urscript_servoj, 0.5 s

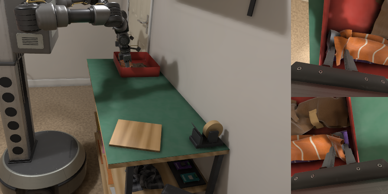R joints 95 -15 -119 68 -56 5 -7, 561 96 46, 18 11 -98, 7 -99 -10, 26. L joints 101 44 -126 93 -55 8 -38, 550 358 47, 6 -10 -99, 5 -99 10, 26. Torso joints 676. Base. Camera 327 -1428 608, 21 87 -44, 98 -20 8
servoj([1.6530, -0.2553, -2.0687, 1.1944, -0.9822, 0.0809, -0.1181]) # right
rq_move(194) # right
servoj([1.7602, 0.7625, -2.1977, 1.6247, -0.9562, 0.1341, -0.6612]) # left
rq_move(195) # left
set_torso([0.676])
set_base([0.000, 0.000, 0.0000])

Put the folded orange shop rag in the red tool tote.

servoj([1.7202, -0.2253, -2.0225, 1.2536, -1.0241, 0.1063, -0.0994]) # right
servoj([1.8326, 0.7865, -2.1838, 1.6513, -1.0196, 0.1734, -0.6626]) # left
set_base([0.000, 0.000, 0.0002])
